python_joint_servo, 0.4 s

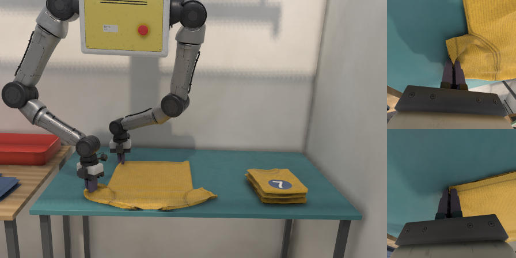R joints 11 -3 -68 60 8 -70 64, 253 66 16, 0 -5 -100, 1 -100 5, 3. L joints -3 33 -101 94 -8 -60 71, -59 137 25, -4 -5 -100, -52 -85 6, 3. Torso joints 646. Base. Camera -1334 -180 668, 96 -6 -29, -4 -100 5
right.servo_j([0.189, -0.059, -1.183, 1.050, 0.145, -1.225, 1.115])
right.gripper.move(0.003)
left.servo_j([-0.051, 0.573, -1.757, 1.648, -0.144, -1.043, 1.242])
left.gripper.move(0.003)
torso.move(0.646)
base.move(0.000, 0.000, 0.000)

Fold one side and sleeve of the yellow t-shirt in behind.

right.servo_j([0.169, 0.004, -1.167, 1.167, 0.172, -1.220, 1.096])
right.gripper.move(0.000)
left.servo_j([-0.100, 0.571, -1.710, 1.749, -0.177, -1.171, 1.311])
left.gripper.move(0.000)
